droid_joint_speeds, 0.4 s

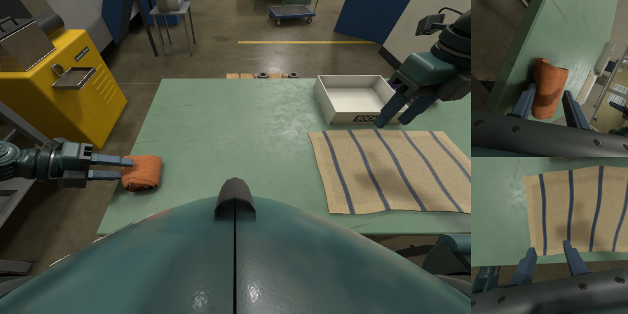R joints 110 73 -92 118 -77 101 37, 371 -318 1020, 1 0 -100, 17 -99 0, 45. L joints 72 96 -100 118 141 -40 3, 348 288 868, 28 -76 -59, 21 -55 81, 45. Torso joints 348. Base. Head 0 54. Camera 102 0 1265, 58 0 -81, 0 -100 0

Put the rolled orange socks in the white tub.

[0.00, 0.00, 0.00, 0.00, 0.00, 0.00, 0.00, 0.59, 0.29, 0.01, 0.34, 0.28, -1.13, -0.55, 1.37, 0.49, 0.000, 0.000, 0.000, 0.000, 0.00, 0.00]
